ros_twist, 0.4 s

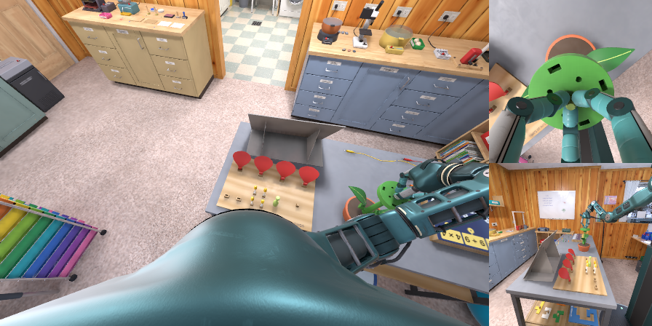R 337 -500 277, 4 -2 -100, -100 -1 -4, 5, tips 0 -10 152, 10 6 152, -10 6 152. Base. Camera 99 2 819, 53 2 -85, 3 -100 0

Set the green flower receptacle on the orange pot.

twist: {linear: {x: 0.000, y: 0.004, z: -0.010}, angular: {x: 0.00, y: 0.00, z: 0.00}}
gripper: {position: 0.019}
thumb: {thumb_x: 0.000, thumb_y: 0.000, thumb_z: 0.000}
index: {index_x: 0.000, index_y: 0.000, index_z: 0.000}
middle: {middle_x: 0.000, middle_y: 0.000, middle_z: 0.000}
cmd_vel: {linear: {x: 0.000, y: 0.000}, angular: {z: 0.000}}
